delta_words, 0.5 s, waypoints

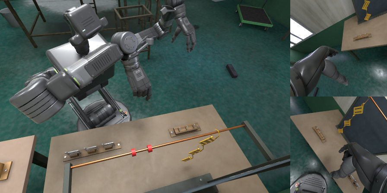R 0 485 400, -8 98 20, 60 21 -77, 54, tips 15 0 124, 16 93 125, 6 44 74, -10 40 66, -21 39 60. L 217 449 708, 0 100 0, -69 0 72, 96, tips 15 12 123, 21 -106 124, 4 -106 125, -13 -107 122, -28 -104 102. Base. Camera 778, 3 80 60, 100 -4 0

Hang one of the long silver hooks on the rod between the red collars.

R left 22 down 25 near 2 tipaway 35 cw 19 tipleft 16 close 33t500522500i500475500m500500500r500500500l500500501 L near 1 tipaway 0 B500500500
